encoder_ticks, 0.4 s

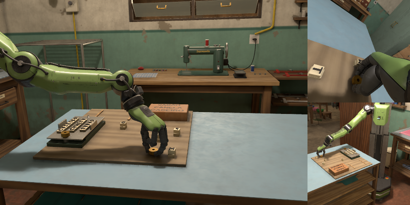R joints 36 36 42 -60 47, 550 -598 26, -5 -2 -100, 42 -91 0, 21, tips 15 29 125, 24 66 125, 6 64 126, -10 41 61. Torso joints 754. Base. Camera 149 -1314 407, 48 84 -27, 86 -50 -3
2462,2458,2525,1371,2582,21,15,29,125,24,66,125,6,64,126,-10,41,61,754,0,0,2048

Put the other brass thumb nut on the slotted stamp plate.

2458,2467,2572,1316,2600,6,17,42,121,23,60,123,6,56,123,-10,41,58,754,0,0,2048
